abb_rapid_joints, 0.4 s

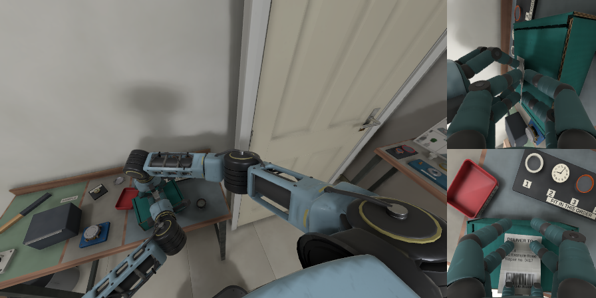R joints 64 1 -77 56 49 -74 139, 582 24 942, 29 3 -96, 12 -99 0, 24, tips 18 -20 131, 19 20 131, -19 20 131, -19 -19 130. L joints 30 17 -74 100 -26 -79 81, 507 14 952, 87 4 -50, -50 -2 -87, 0, tips 19 9 130, 19 -7 130, -19 -9 130, -19 6 131. Torso joints 815. Base. Camera 122 -41 1520, 62 -36 -70, -51 -86 0
T_ROB_R: MoveAbsJ [64.3,0.8,-77.2,56.5,49.2,-74.1,139.2], vmax, fine, tool0;
T_ROB_R: g_MoveTo 23.7;
T_ROB_R: Set_thumb [18.4,-19.9,130.9];
T_ROB_R: Set_index [18.6,20.0,131.3];
T_ROB_R: Set_middle [-18.6,19.6,130.5];
T_ROB_R: Set_ring [-18.6,-18.8,130.2];
T_ROB_L: MoveAbsJ [29.8,17.3,-73.7,100.2,-25.6,-78.7,80.7], vmax, fine, tool0;
T_ROB_L: g_MoveTo 0.0;
T_ROB_L: Set_thumb [18.7,8.6,129.7];
T_ROB_L: Set_index [18.6,-6.7,130.3];
T_ROB_L: Set_middle [-18.6,-8.8,129.9];
T_ROB_L: Set_ring [-18.6,5.9,130.6];
Set_torso [815.5];
Set_base [0.0,0.0,0.0];

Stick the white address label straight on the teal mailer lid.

T_ROB_R: MoveAbsJ [63.8,0.7,-77.5,55.7,48.9,-73.2,139.2], vmax, fine, tool0;
T_ROB_R: g_MoveTo 24.2;
T_ROB_R: Set_thumb [18.4,-19.4,130.9];
T_ROB_R: Set_index [18.6,20.4,131.4];
T_ROB_R: Set_middle [-18.6,20.7,132.6];
T_ROB_R: Set_ring [-18.6,-23.7,133.3];
T_ROB_L: MoveAbsJ [29.9,17.2,-73.6,100.0,-25.5,-78.7,80.6], vmax, fine, tool0;
T_ROB_L: g_MoveTo 11.8;
T_ROB_L: Set_thumb [18.6,17.8,130.5];
T_ROB_L: Set_index [18.6,-10.8,130.4];
T_ROB_L: Set_middle [-18.6,-13.3,129.0];
T_ROB_L: Set_ring [-18.6,10.3,130.6];
